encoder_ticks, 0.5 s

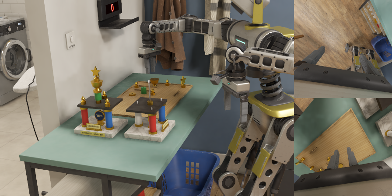R joints 86 72 -80 105 -89 96 -86, 411 -359 204, 0 0 -100, 87 49 0, 26. L joints 122 88 -111 128 98 -98 40, 308 351 229, 0 0 -100, 0 -100 0, 110. Torso joints 413. Base. Camera 937 1616 793, -23 -91 -34, -96 26 -5
3025,2869,1135,3246,1030,3138,1070,26,3434,3053,786,3505,3158,934,2504,110,413,0,0,2048

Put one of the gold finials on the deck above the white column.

2949,3024,1125,3161,1015,3052,717,36,3434,3053,786,3505,3158,933,2505,110,413,0,0,2048
